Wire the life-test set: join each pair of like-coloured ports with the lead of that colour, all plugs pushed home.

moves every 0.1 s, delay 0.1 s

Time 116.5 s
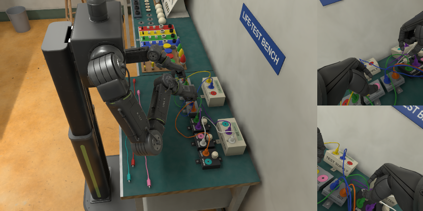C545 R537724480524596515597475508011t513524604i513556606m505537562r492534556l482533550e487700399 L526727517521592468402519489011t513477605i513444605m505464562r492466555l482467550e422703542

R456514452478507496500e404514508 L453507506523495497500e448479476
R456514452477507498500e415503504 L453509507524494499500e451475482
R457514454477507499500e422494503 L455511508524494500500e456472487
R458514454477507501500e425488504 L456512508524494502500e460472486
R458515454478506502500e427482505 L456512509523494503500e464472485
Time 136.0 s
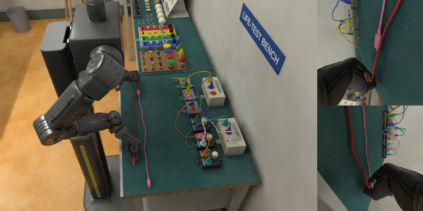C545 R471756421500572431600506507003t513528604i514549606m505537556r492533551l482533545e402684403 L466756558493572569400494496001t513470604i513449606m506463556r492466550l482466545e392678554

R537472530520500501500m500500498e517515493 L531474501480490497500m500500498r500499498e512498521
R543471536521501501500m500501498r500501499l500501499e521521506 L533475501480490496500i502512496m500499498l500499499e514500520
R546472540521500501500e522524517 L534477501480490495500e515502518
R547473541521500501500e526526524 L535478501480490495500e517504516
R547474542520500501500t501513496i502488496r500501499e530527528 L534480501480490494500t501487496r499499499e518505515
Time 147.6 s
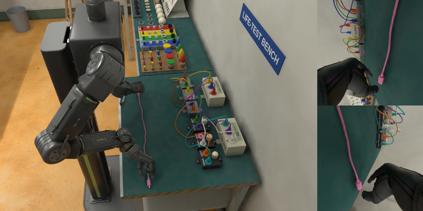C545 R487753394509567426599500512014t513521604i513557605m506536562r491534555l481533549e410683385 L471754532491567574401500488014t513479605i513442606m505464562r491466555l482467550e393688527

hold
R502508499499499504500 L501508500499502504500
R502515498499498507500 L501515500499503507500
R502518498 L501518500
R502516499t500502500i500498500l501499501 L501516500t500496500i500504500
R501511501t500504500i500496500 L500511500t500494500i500506500
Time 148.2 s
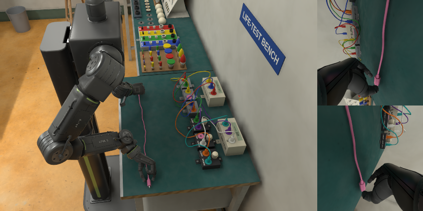C545 R488758394506566426599506513014t513521604i513557605m506536562r491534555l481533549e412686385 L471758532489567574401494491014t513479605i513442606m505464562r491466555l482467550e395690527

R501507501i500496500 L500507500t500494500i500506500
Rt500504500i500496500 Lt500495500i500507500
Rt500503500i500495500 Lt500495500i501507500
Rt500503500 Lt500495499i501509499
Rt500503501i501494500 Li501509498
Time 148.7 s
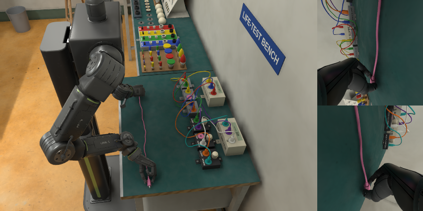C545 R488760394506567426599506514007t513526604i513553606m506536562r491534556l482532550e413686386 L472760531490567574401495491005t513473605i512447607m505464562r491466555l482467550e395690527

Rt500503500i501493499 Lt501487495i503517493m500500498r500500498l500500499
Rt500501500i501496499 Lt503479491i505525489m500500497l500500498
Rt501509497i502488496m500500499r500500499l500500499 Lt503477490i506528487r500500497
Rt502518493i504480491m500500497r500500497l500500498 Lt502479491m500500497l501500498
Rt503523490i505475488l501500498 Lm500500497r500500498l501500498
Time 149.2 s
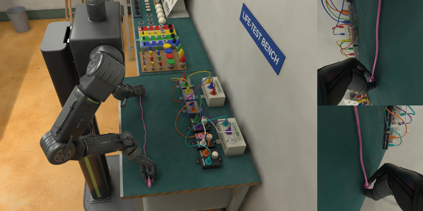C545 R488760394506567426599506514005t513527605i513552606m506536562r491534555l482532550e413686386 L472760532490567574401495491001t513469604i513448606m506464560r492466553l482467548e395690527

R498499501t502521491m500500497l501500498 L499500501r500500498
R498496502501501501500i503475489m500500497r500500498l501501498 L500495500m500500497r500500498l500500498
R502488504503503499500i504475489r500500498 L503489500497497498500
R507482506507506495500t501515495i503482493m500500497r500500498l500500498 L508483500494494494500t502481492i505524489m500500497r500500498l500500498
R513479511511510492500t501509497i502489496r500500498l500500498 L514479499490490490500t500488496i503517494r500500498e501500507
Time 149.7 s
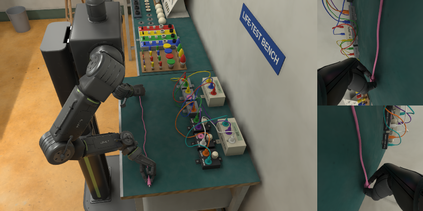C545 R488759394505567426599505512002t513529604i513549605m506536557r492534552l483533547e412686386 L472759532489567573401495490001t513470604i513450606m506463556r492466551l482467546e395690527

R517477514514512490500m500500497r500500498 L519477498488488487500t500491497i502513495r500499498l500499498e504503510
R519477518516513490500t500510497r500500498l500500498 L523477498487488486500m500499499r500499498
R520478519517512489500r500501498l500501498 L525478499486488486500t500489496m500499499
R521480519518512489500i502490497m500501499 L526479498486488485500t500488496i502511496r500499499l500499499
R521481519518512489500 L526480497486488485500
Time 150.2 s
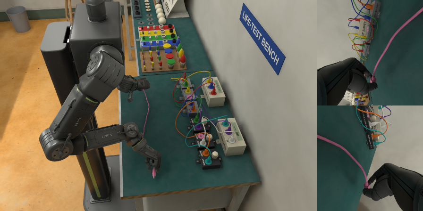C545 R494749401504580441599491495003t514527604i513549605m506537554r492534549l482533544e410687390 L480750530492581558404509474003t513472605i513451605m506463553r492466548l482466543e396691528

R521482520518511490500e504509514 L526481497485489485500
R521482520518511490500m500501499r500501499l500501499e505510514 L527482498485489486500
R522483520518511490500e506510514 L527482498485490486500
R522484520519511489500e506510516 L528483498484490485500
R522485521519510489500e511510508 L527484498484490485500e514510504
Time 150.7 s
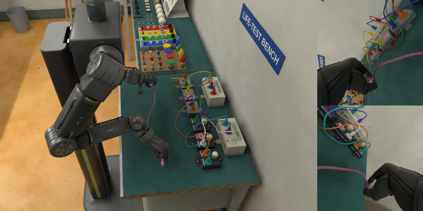C545 R505741411511593466594479472004t513527604i514549606m506538553r492536547l482535543e413692398 L493741528503593536414521453003t513472605i513451605m506462553r492465547l482465543e400694523

R521485521519510490500t501513496i501489496e513511504 L527484497484489485500e516511508
R521485521519510490500t501515495i501486495e514511504 L527485497484490486500
R521486521519510490500t501511496i501490496e516511502 L528485497484490486500
R521487520519510490500t501513495i502488495e515511506 L528486497484490486500e515509494
R521487520519511490500t502516494i503485494e513511513 L527486497484489486500e518510501
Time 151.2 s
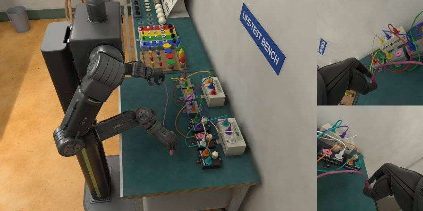C545 R515735421523597490584475451004t513527604i513549606m506538552r492536547l482535543e419697400 L505735526520597514428524435003t513472605i513451605m506462553r492465547l482465543e406699524

R521487521519511491500t502518493i503483493e512511518 L527487497484489486500e519510501
R521488522519512491500t502520492i503481492e516511513 L528488497485488486500e519510495
R522488522518512491500t502522491i503479490e517511515 L528490497485488486500t501485495i502513496r499499499e520509490
R522489522518513491500t502523491i503478490e514510521 L529491495485487487500t501487496i502511497e523510495
R521490522518513491500t502520492i503480491 L529492495485487487500e524510494
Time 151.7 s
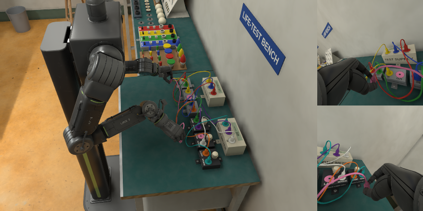C545 R523730429535593510572480433003t514528604i514549605m506538552r492536547l482535543e424701405 L516730524537593498444520420003t513472605i513451606m506462553r492465547l482465543e413702522

R521492523517514491500t501514495i502486495r500501499 L529494495485486488500i502512496e525509487
R521495524516515491500t501510497i501490497e513508536 L529498496486485488500e525508482
R521499524515516492500e520508528 L529503495487484489500e527507488
R520507523514518493500i501489496e526509517 L527510494489482490500e529507497
R519515521512519494500e530509510 L524517494490481491500e529507503
